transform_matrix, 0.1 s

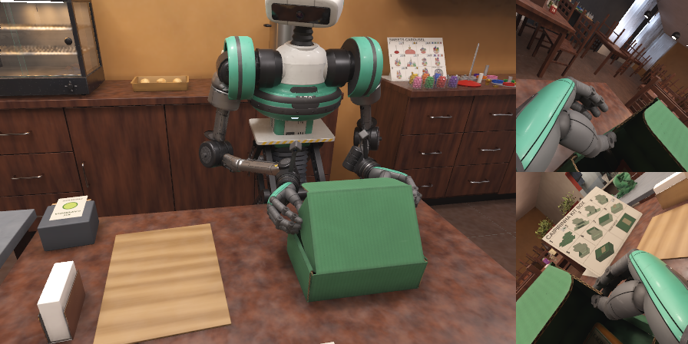R 519 -124 893, 92 33 -18, 34 -94 2, 0, tips 15 38 124, 22 53 126, 4 53 125, -12 52 121, -28 50 109. L 483 147 902, 91 -36 -22, -38 -92 -7, 33, tips 15 -23 124, 21 -71 125, 4 -71 125, -13 -71 121, -27 -73 109. Base. Camera 1144 -342 1331, -88 17 -44, 18 98 2
right matrix: 0.166 0.342 0.925 0.519 0.083 -0.939 0.333 -0.124 0.983 0.021 -0.184 0.893; gripper: 0.000; thumb: 0.015 0.038 0.124; index: 0.022 0.053 0.126; middle: 0.004 0.053 0.125; ring: -0.012 0.052 0.121; little: -0.028 0.050 0.109
left matrix: 0.175 -0.379 0.909 0.483 -0.149 -0.922 -0.356 0.147 0.973 -0.073 -0.218 0.902; gripper: 0.033; thumb: 0.015 -0.023 0.124; index: 0.021 -0.071 0.125; middle: 0.004 -0.071 0.125; ring: -0.013 -0.071 0.121; little: -0.027 -0.073 0.109
base: 0.000 0.000 0.000

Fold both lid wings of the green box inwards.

right matrix: 0.173 0.345 0.923 0.520 0.086 -0.938 0.335 -0.122 0.981 0.021 -0.192 0.890; thumb: 0.016 0.046 0.121; index: 0.020 0.042 0.121; middle: 0.005 0.050 0.124; ring: -0.012 0.051 0.121
left matrix: 0.148 -0.472 0.869 0.509 -0.419 -0.826 -0.377 0.182 0.896 -0.308 -0.320 0.918; gripper: 0.043; thumb: 0.015 -0.016 0.124; index: 0.021 -0.078 0.125; middle: 0.004 -0.078 0.125; ring: -0.013 -0.078 0.121; little: -0.027 -0.080 0.109
